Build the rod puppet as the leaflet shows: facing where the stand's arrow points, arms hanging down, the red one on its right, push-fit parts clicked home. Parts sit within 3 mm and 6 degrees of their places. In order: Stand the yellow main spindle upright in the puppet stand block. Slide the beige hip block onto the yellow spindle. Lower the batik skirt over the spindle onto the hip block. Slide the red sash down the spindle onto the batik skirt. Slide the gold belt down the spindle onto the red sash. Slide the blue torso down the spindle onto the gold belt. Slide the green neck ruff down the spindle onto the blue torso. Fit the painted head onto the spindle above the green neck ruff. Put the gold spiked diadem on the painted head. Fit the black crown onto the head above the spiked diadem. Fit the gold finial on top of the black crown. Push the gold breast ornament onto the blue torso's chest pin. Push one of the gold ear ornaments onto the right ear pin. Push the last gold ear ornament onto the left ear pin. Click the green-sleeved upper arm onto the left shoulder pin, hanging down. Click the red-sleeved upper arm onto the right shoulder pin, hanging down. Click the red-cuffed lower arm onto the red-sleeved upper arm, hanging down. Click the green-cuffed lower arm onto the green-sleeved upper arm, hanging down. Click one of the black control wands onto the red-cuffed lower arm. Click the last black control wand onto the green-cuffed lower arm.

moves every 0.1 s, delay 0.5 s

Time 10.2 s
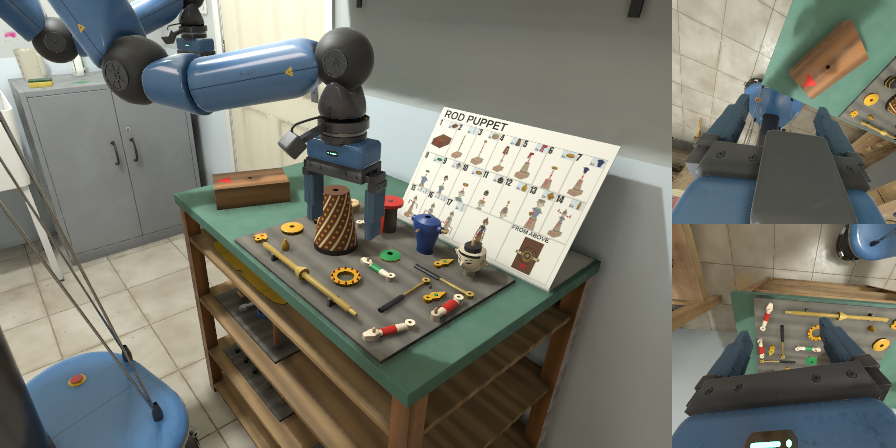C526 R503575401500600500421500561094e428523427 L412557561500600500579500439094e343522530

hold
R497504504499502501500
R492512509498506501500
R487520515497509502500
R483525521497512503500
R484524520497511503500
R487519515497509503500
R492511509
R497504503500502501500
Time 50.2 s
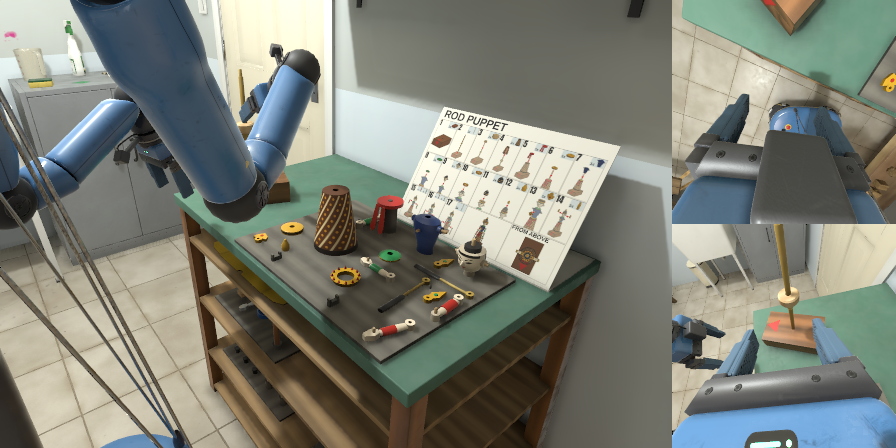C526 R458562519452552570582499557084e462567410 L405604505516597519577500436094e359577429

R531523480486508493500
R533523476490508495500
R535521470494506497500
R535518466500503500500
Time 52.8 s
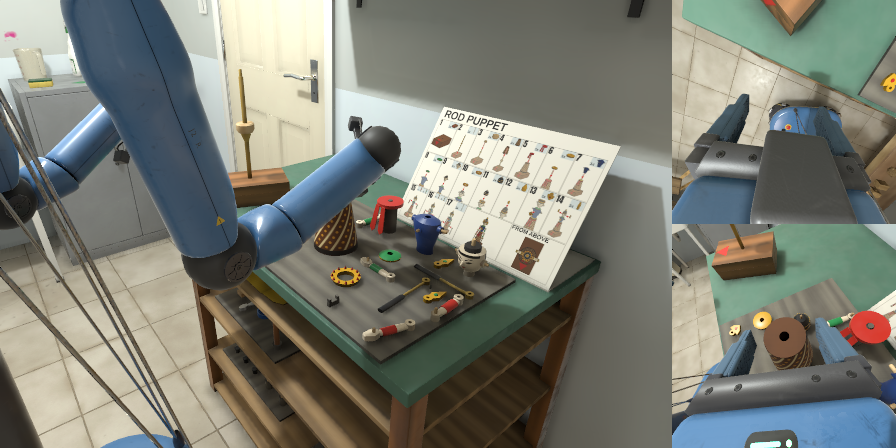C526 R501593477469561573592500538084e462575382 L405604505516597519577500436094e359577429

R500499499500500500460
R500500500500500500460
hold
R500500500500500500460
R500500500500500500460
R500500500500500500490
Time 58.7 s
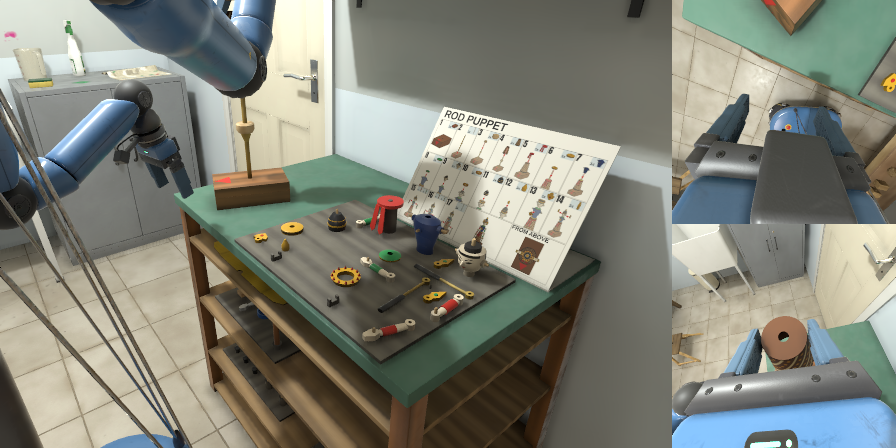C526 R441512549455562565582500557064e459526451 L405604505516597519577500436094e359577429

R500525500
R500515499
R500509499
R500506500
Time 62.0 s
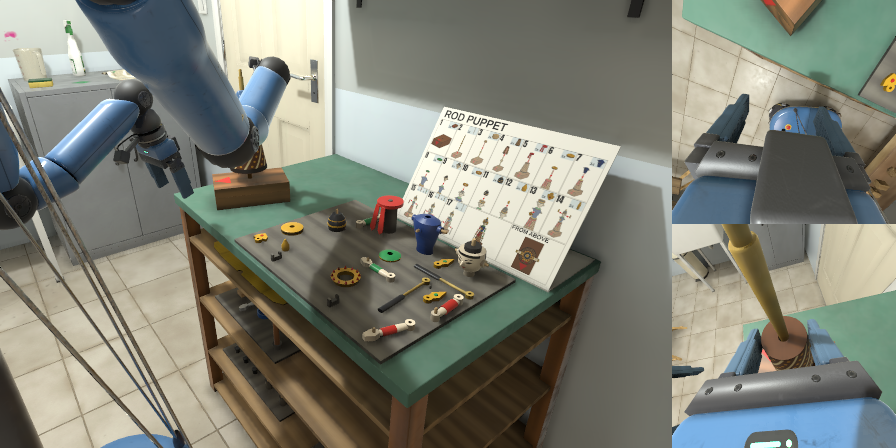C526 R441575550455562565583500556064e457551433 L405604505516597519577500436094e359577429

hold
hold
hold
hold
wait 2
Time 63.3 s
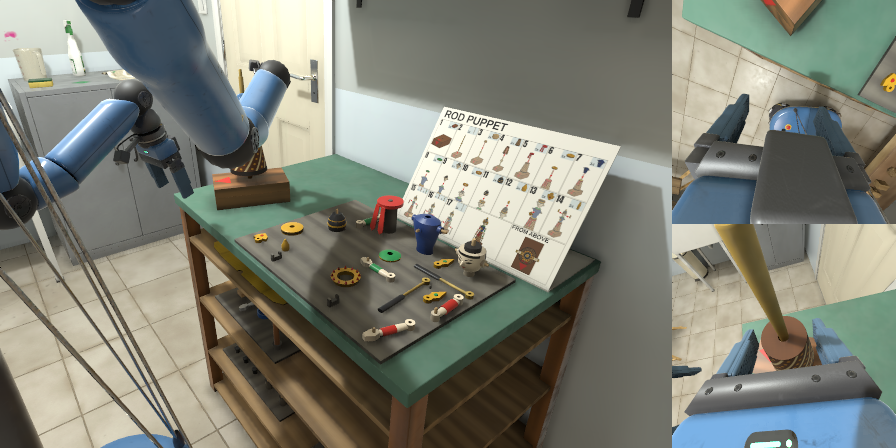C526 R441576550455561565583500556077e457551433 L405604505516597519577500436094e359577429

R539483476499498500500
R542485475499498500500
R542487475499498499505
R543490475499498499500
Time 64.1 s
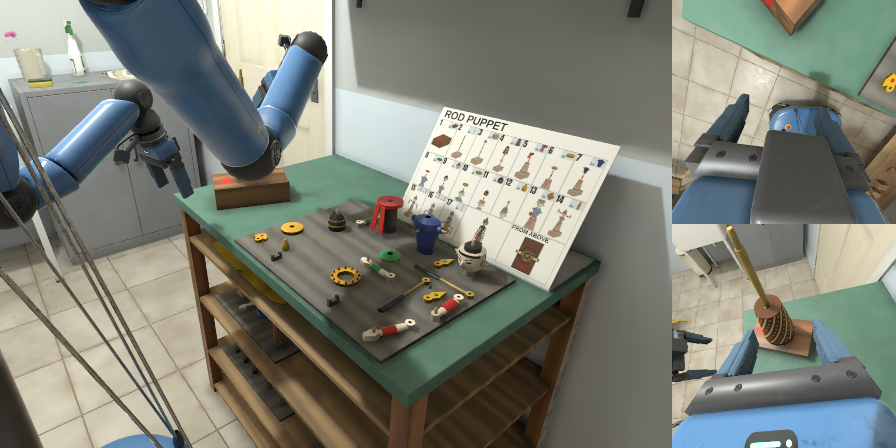C526 R463560534454562563581500559077e466554427 L405604505516597519577500436094e359577429

R541517476498499498500
R540521477497499498500
R539524477497500498500
R538527478498500498500
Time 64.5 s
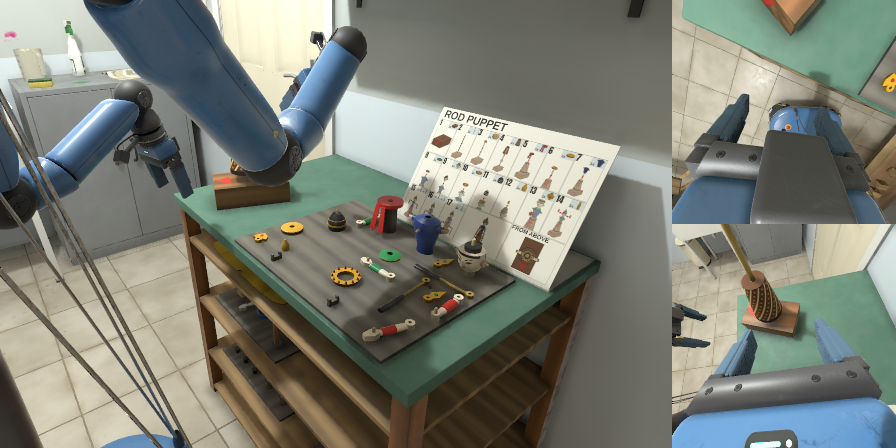C526 R482559523454564561580500561082e475555423 L405604505516597519577500436094e359577429

R537529479498500498500
R537529479497500498500
R537529479497500498500
R536529479497500498500
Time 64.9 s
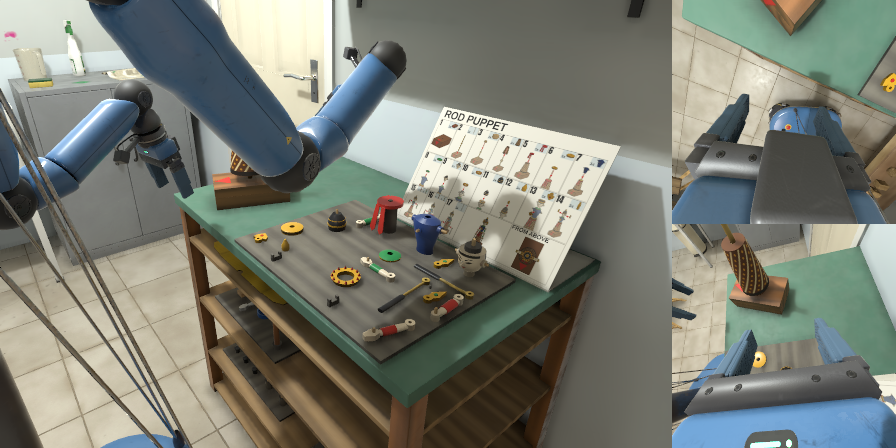C526 R501567512454567558579500562082e482556418 L405604505516597519577500436094e359577429

R534528480498500497500
R529527484498500498500
R521525489498500498500
R513521494
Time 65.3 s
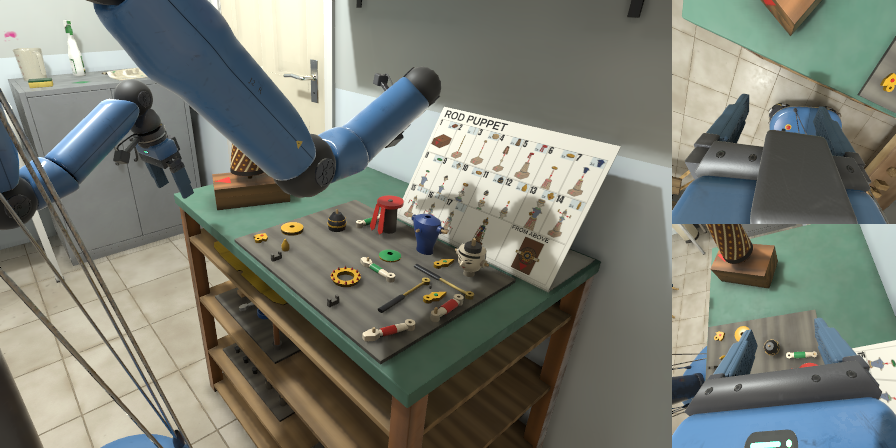C526 R517580502456570556579500562082e488555413 L405604505516597519577500436094e359577429

R505519498
R502511500
hold
hold
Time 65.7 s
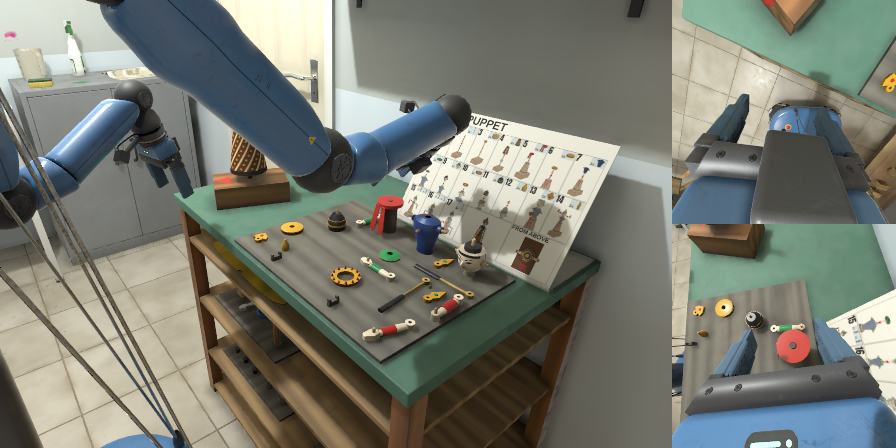C526 R531593494457573553578500562082e495553411 L405604505516597519577500436094e359577429

hold
hold
hold
hold
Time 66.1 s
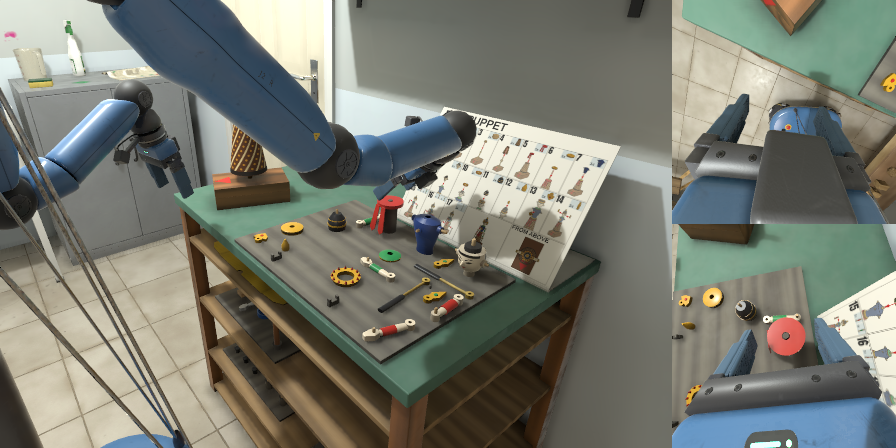C526 R534600493458574553578500562082e497551411 L405604505516597519577500436094e359577429

R498506502499500500500
R497512503
R497511504
R497509503
R497509502
R497508502
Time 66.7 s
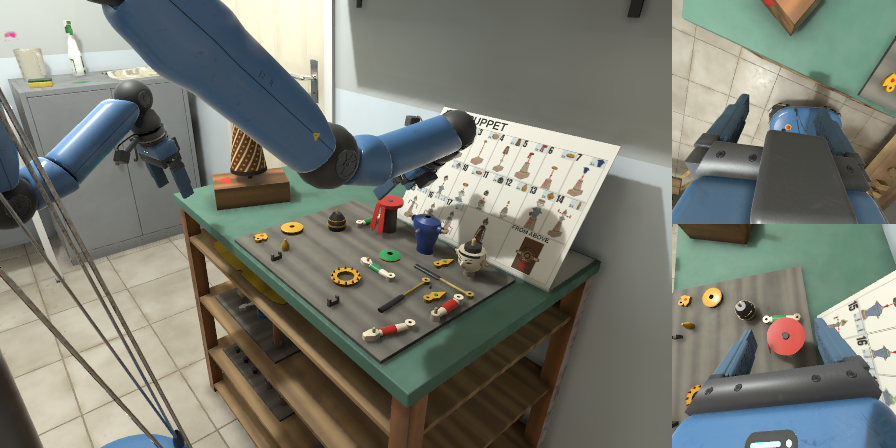C526 R534599493458574553578500562082e497551411 L405604505516597519577500436094e359577429

hold
hold
R500500500500500500460
R500500500500500500460
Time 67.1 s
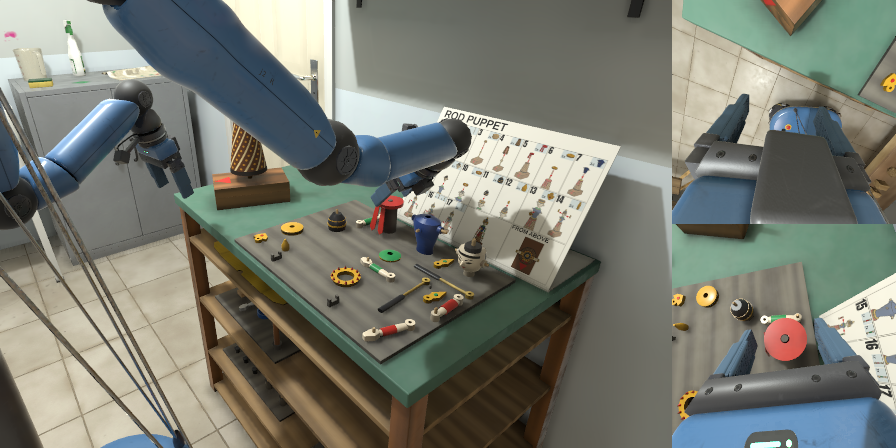C526 R532605495458574552578500562082e497550412 L405604505516597519577500436094e359577429

R500500500500500500460
hold
R500500499500500500460
R500499500500500500460
R500500500500500500490
R500500500500500500490
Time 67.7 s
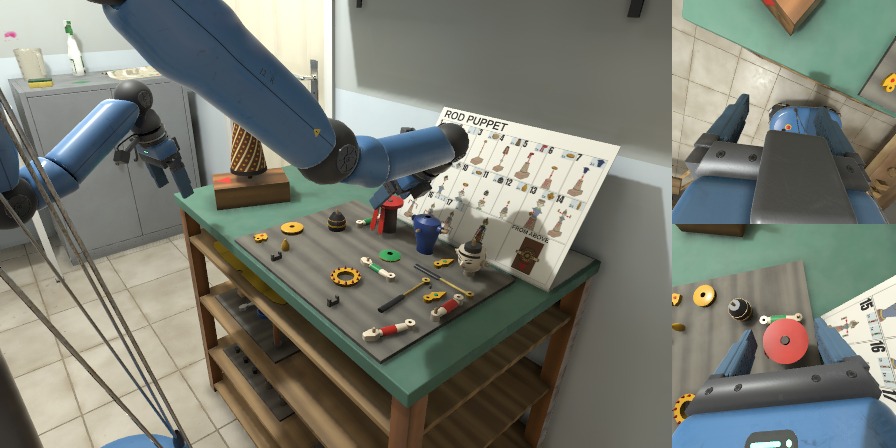C526 R532606495458574552578500562082e497550413 L405604505516597519577500436094e359577429

R500500500500500500490
hold
hold
hold
hold
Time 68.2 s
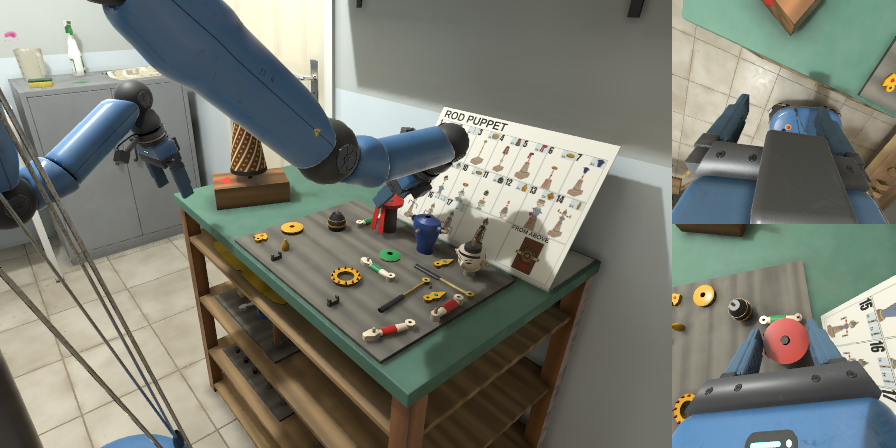C526 R532606495458574552578500562062e497550413 L405604505516597519577500436094e359577429

R500488500
R497476501500501500500
R488471505500502500500
R477471510500503500500
R467471514500504500500
R461470517500504501500
R459470518500505501500
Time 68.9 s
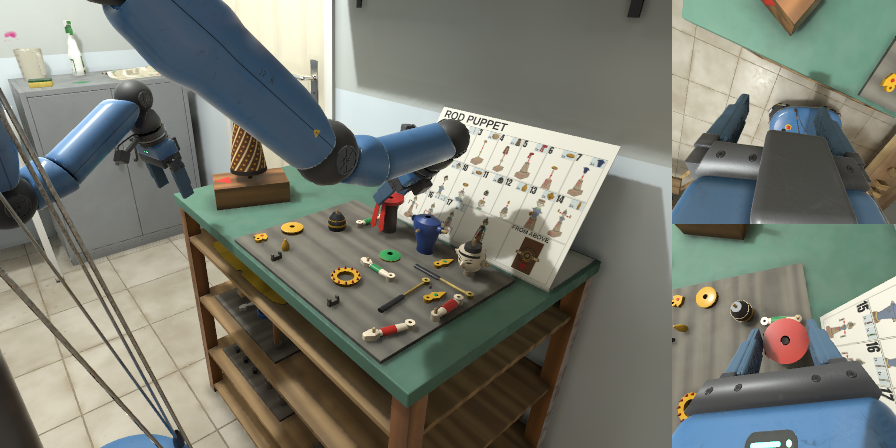C526 R532603496459574552579500562062e497550412 L405604505516597519577500436094e359577429

R460470518500505500500
R460471518501505500500
R460470518501505501500
R459471518500505501500
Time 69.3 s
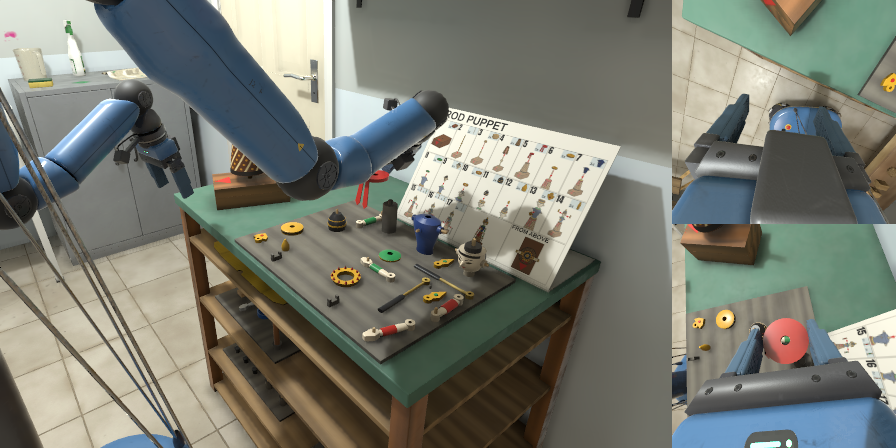C526 R521590501462575554582500557062e490556411 L405604505516597519577500436094e359577429

R459470518500505500500
R460470518500505500500
R460470518500505500500
R460470518500505500500
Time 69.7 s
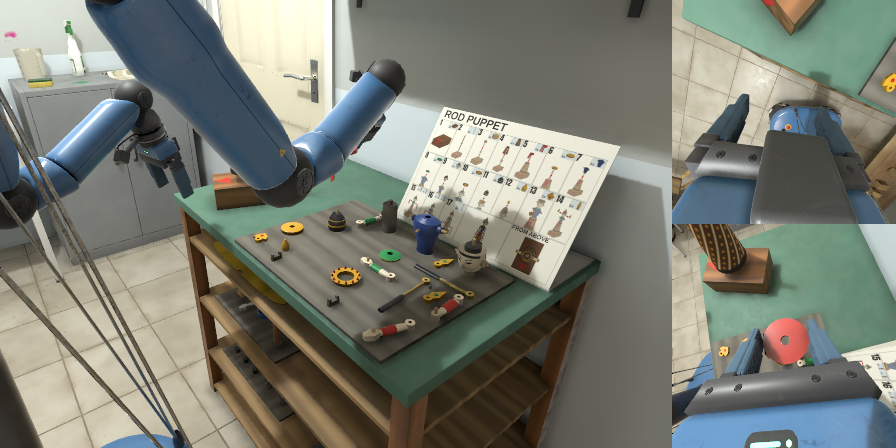C526 R503577509467575558586500550062e480560413 L405604505516597519577500436094e359577429

R460470517500505500500
R460470517500505501500
R460470518501505501500
R459470518501505500500
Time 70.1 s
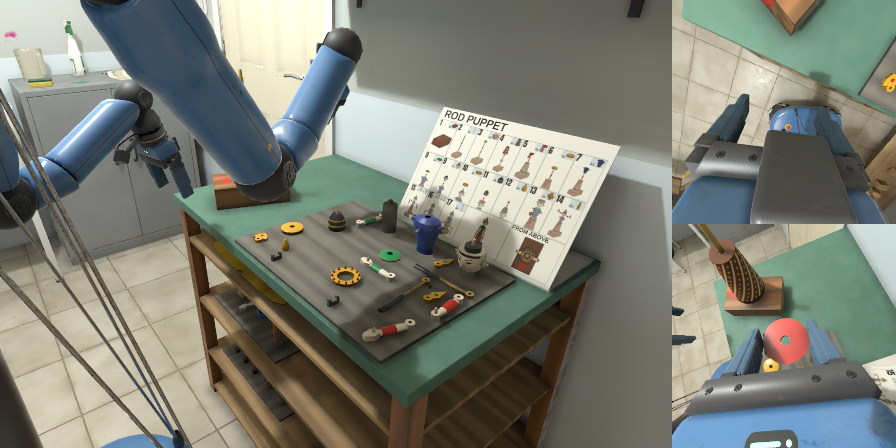C526 R485564517471575560590500543062e473559418 L405604505516597519577500436094e359577429

R460471517500505500500
R465474516500504500500
R470478515500503500500
R477485515500502500500
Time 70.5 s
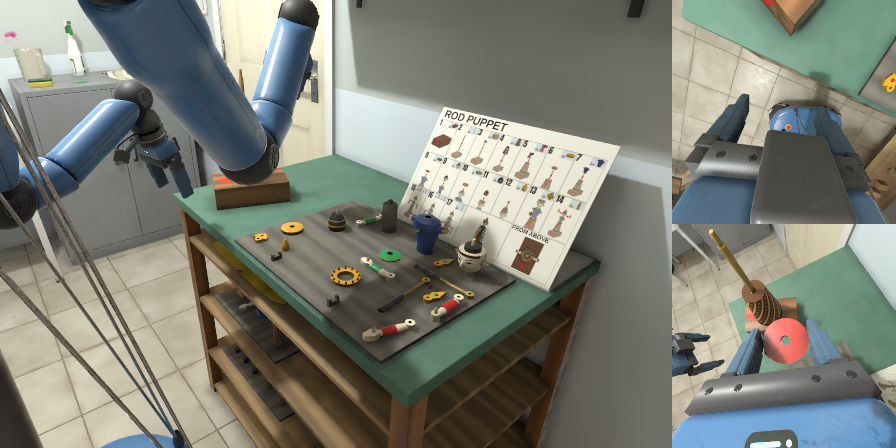C526 R467551525476575562593501536062e465556426 L405604505516597519577500436094e359577429

R485492515500502500500
R493498510
R498501504
hold
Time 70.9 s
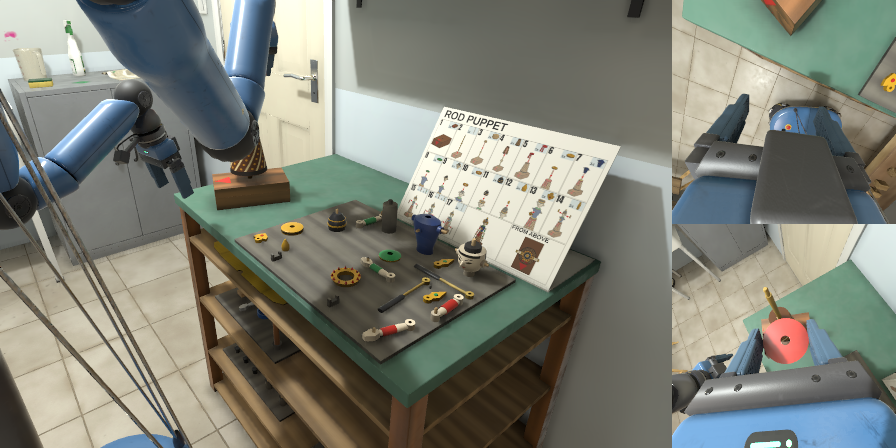C526 R451539533480575564596501529062e457549435 L405604505516597519577500436094e359577429

hold
hold
hold
hold
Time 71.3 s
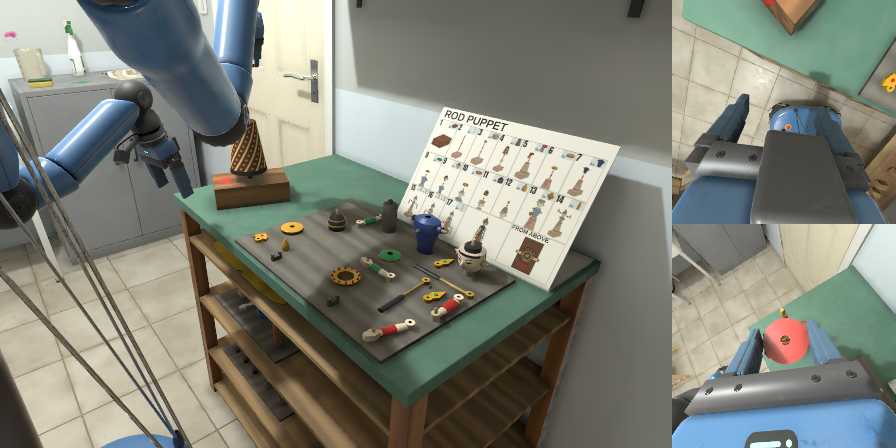C526 R445536538482575564596501527062e452544440 L405604505516597519577500436094e359577429

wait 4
R497500510
R493501521
R492501526
R492501525
R494502516
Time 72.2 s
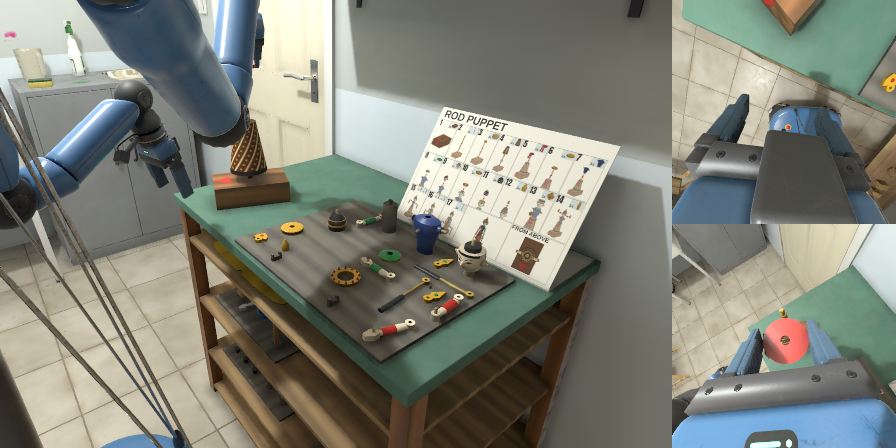C526 R445536538482575564596501527062e452544440 L405604505516597519577500436094e359577429

R498503507
R500504502501500500500
R500505500
R500507499
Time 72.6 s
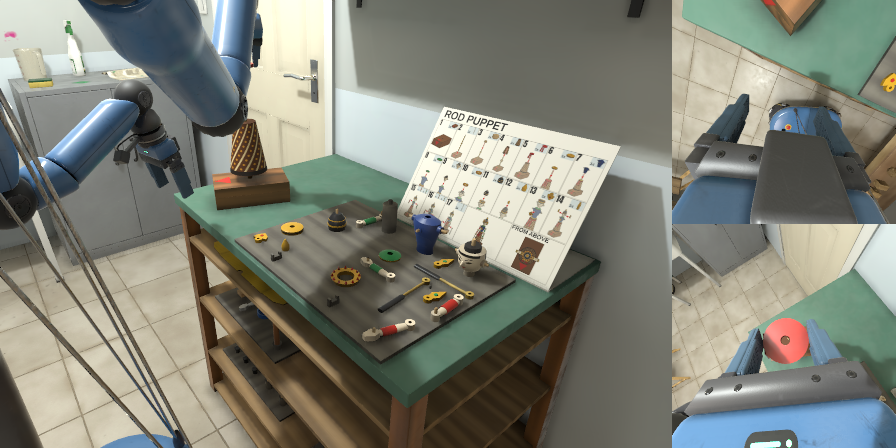C526 R443537545481575564596501527062e451540443 L405604505516597519577500436094e359577429

R500507500
R500508500
R500509500
R500509500
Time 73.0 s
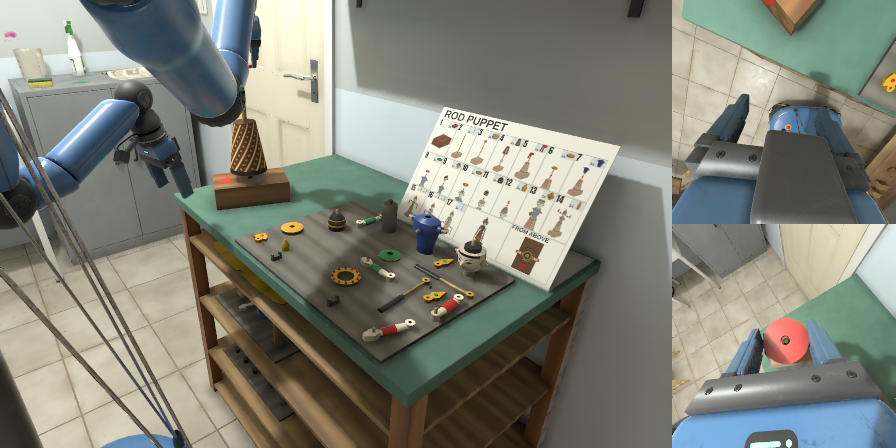C526 R441538550481574564596500527062e450537445 L405604505516597519577500436094e359577429

R500508499
R500505499
hold
hold
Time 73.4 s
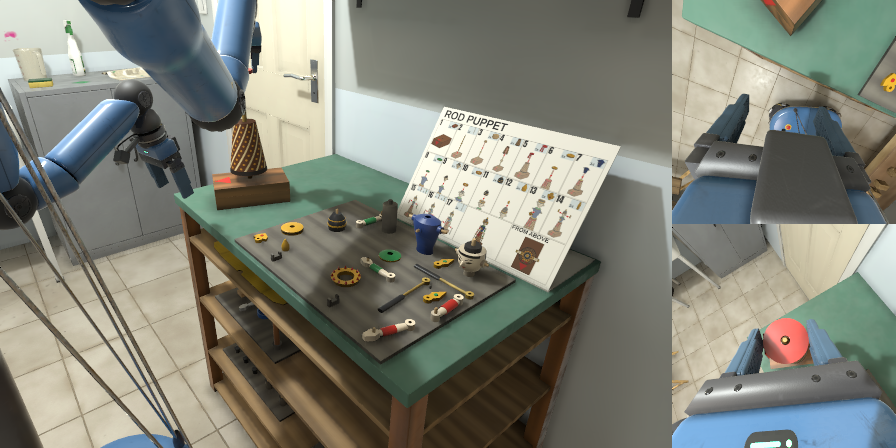C526 R441541550481574564596500527062e450539444 L405604505516597519577500436094e359577429

R500511500
R500524500
R500534500
R500536500
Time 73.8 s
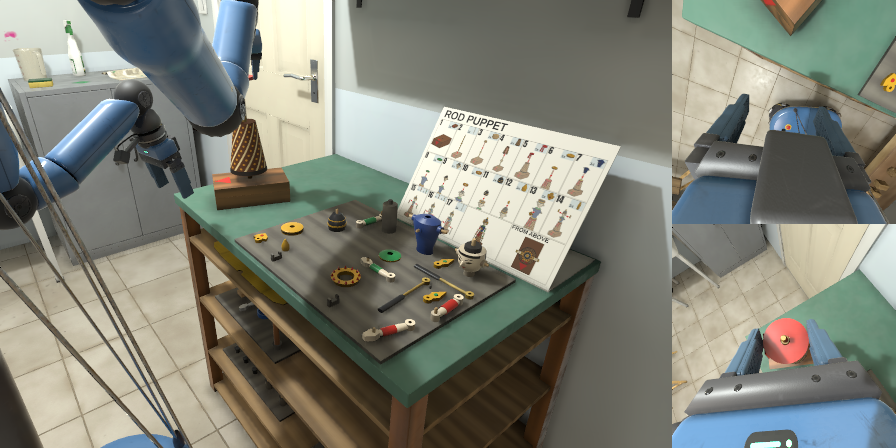C526 R441545550481574564596500527062e450541443 L405604505516597519577500436094e359577429

R500535499
R500530499
R500522500
R500514500
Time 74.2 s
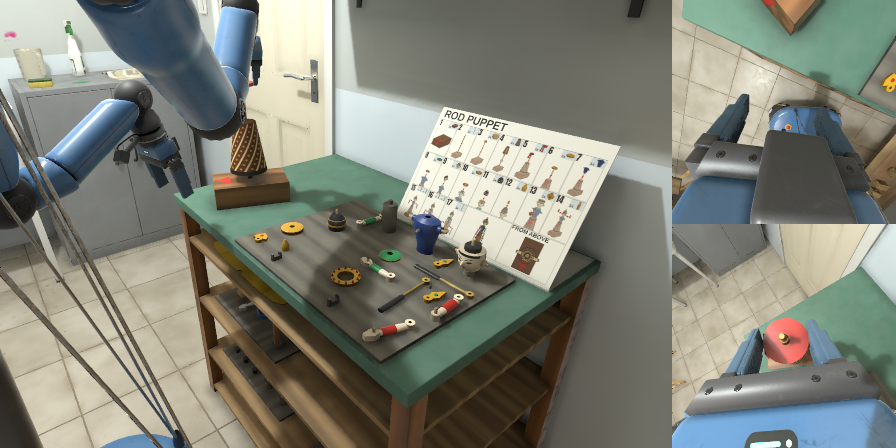C526 R441550550481575564596500527062e450543441 L405604505516597519577500436094e359577429

R500511499
R500509499
R500505500
hold
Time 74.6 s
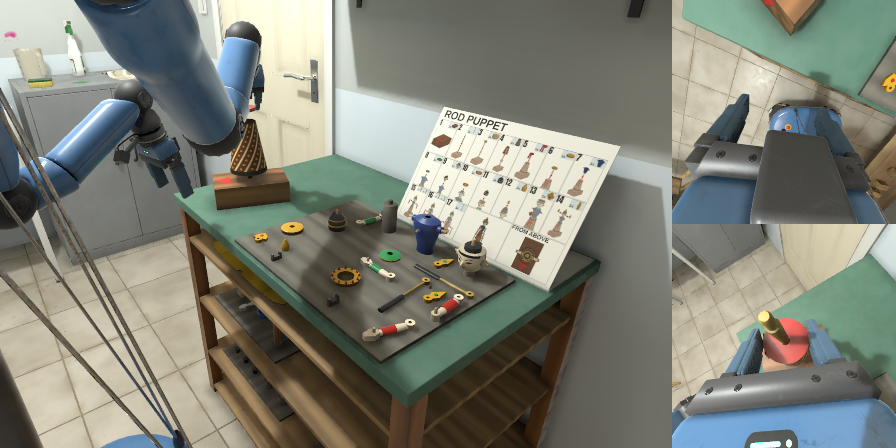C526 R441566550481574564596500527062e450548437 L405604505516597519577500436094e359577429

hold
R500501500500500500513
hold
R500500500
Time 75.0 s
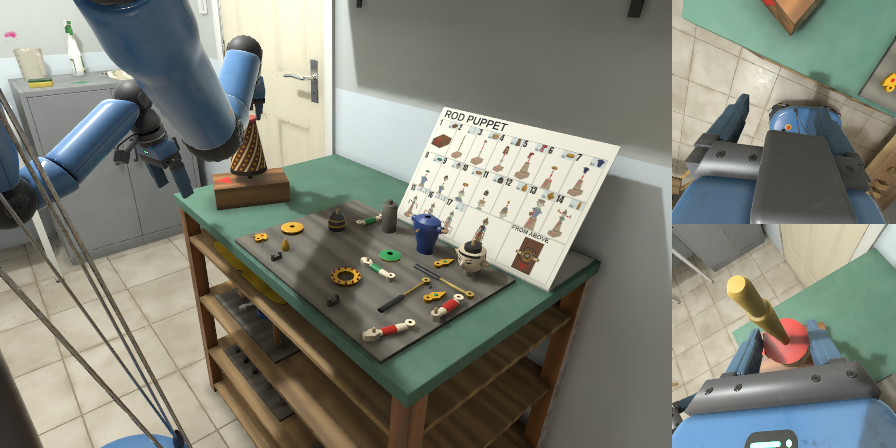C526 R441571550481574564596500527062e450549435 L405604505516597519577500436094e359577429

hold
hold
hold
hold
hold
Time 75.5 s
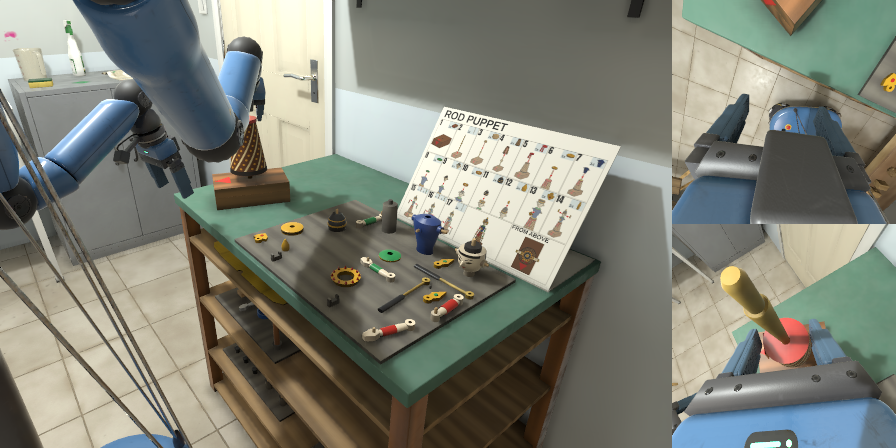C526 R441572550481574564596501527074e450549435 L405604505516597519577500436094e359577429

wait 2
R501488495
R504480489
R509491478499499499500
R514509468498498499500
R518523462497498499500
R520530460
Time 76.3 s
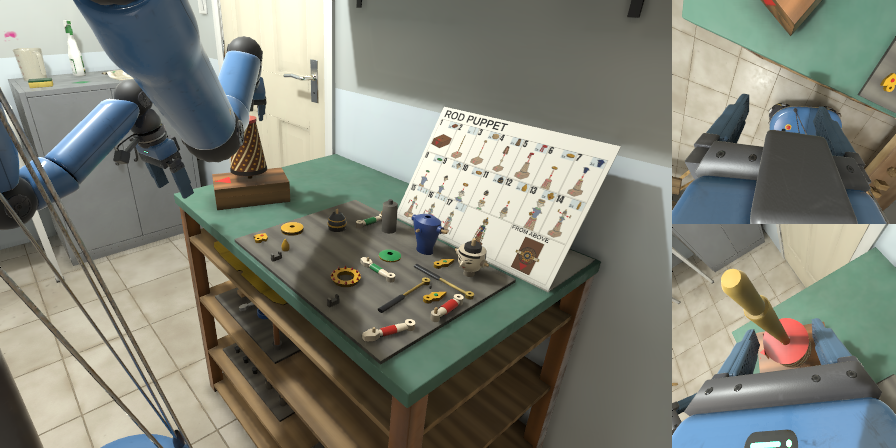C526 R441571550481574564596500527075e450549435 L405604505516597519577500436094e359577429

R520533461498498500500
R521534461497498499500
R522533462497498499500
R522533463498498499500
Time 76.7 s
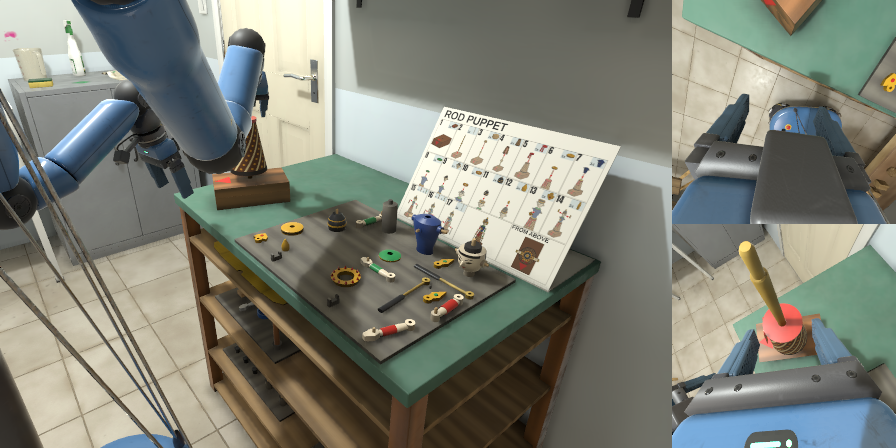C526 R445568541481575563596500529075e452554430 L405604505516597519577500436094e359577429

R524533464499498499500
R525533464499497500500
R526532465499497500500
R525532467499497500500
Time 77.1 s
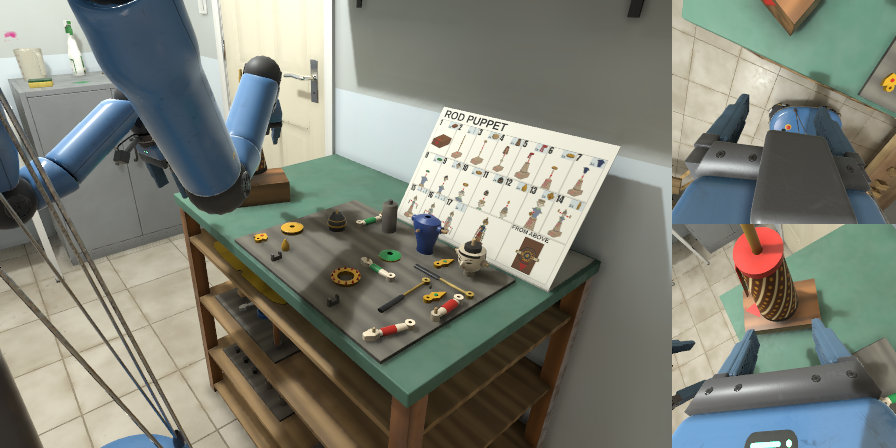C526 R454582524481578560595500531075e455565414 L405604505516597519577500436094e359577429

R521531473499498499500
R516528480499499499500
R510525488499499500500
R505521496
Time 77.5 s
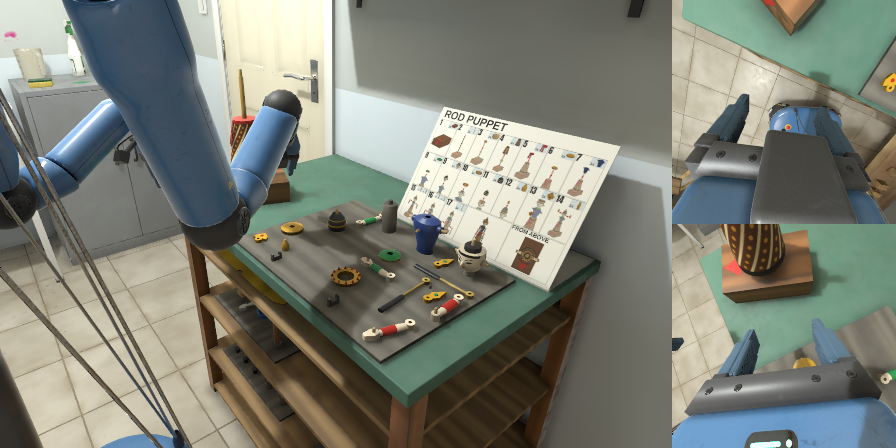C526 R465597507479579558594500534075e456572399 L405604505516597519577500436094e359577429

R502512499
R500503499
hold
hold
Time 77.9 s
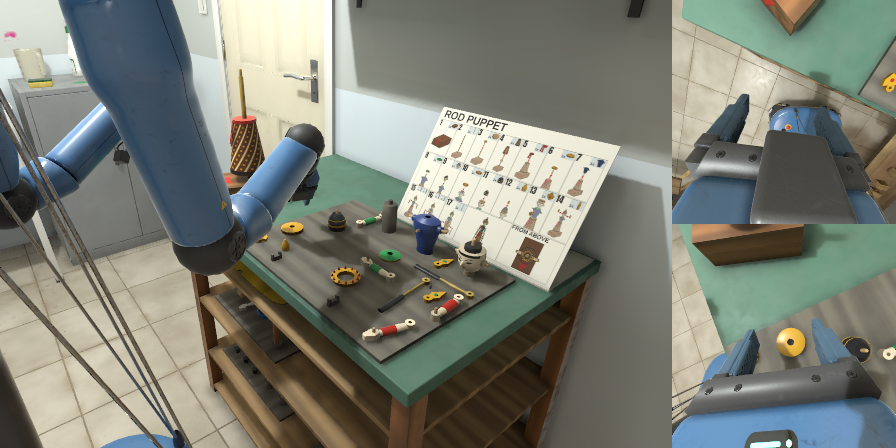C526 R473609496478579556593500537075e456575389 L405604504516597519577500436094e359577429

hold
R500500501
hold
hold
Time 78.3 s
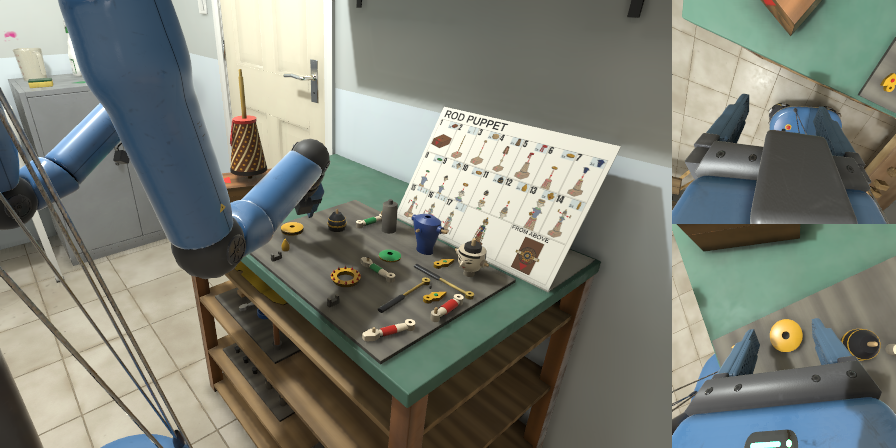C526 R475616494477580556592500538075e456575388 L405604505516597519577500436094e359577429

hold
R499506502
R499511504500499500500
R499511504
